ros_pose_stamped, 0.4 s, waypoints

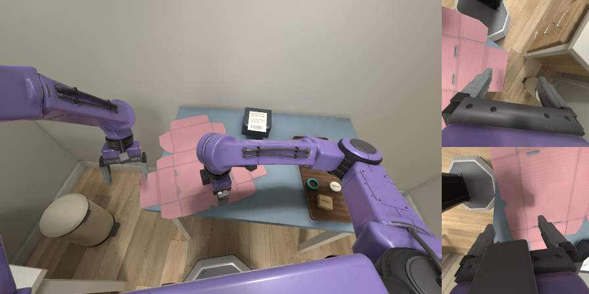R 366 -34 100, 5 1 -100, 99 14 5, 94. L 436 250 105, -37 16 -91, -13 97 22, 94. Base. Head -8 53. Camera 124 -10 633, 60 -8 -80, -14 -99 0
right_pose: {position: {x: 0.3656, y: -0.0338, z: 0.1001}, orientation: {x: 0.654, y: 0.756, z: 0.021, w: 0.015}}
right_gripper: {position: 0.0940}
left_pose: {position: {x: 0.4357, y: 0.2501, z: 0.1050}, orientation: {x: 0.087, y: -0.974, z: -0.097, w: 0.183}}
left_gripper: {position: 0.0940}
base: {forward: 0.0000, left: 0.0000, turn_left: 0.000}
head: {pan: -0.139, tilt: 0.926}

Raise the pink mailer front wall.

right_pose: {position: {x: 0.3655, y: -0.0338, z: 0.1000}, orientation: {x: 0.654, y: 0.756, z: 0.020, w: 0.015}}
left_pose: {position: {x: 0.4563, y: 0.0830, z: 0.0474}, orientation: {x: 0.257, y: -0.955, z: -0.006, w: 0.147}}
base: {forward: 0.0003, left: 0.0000, turn_left: 0.000}
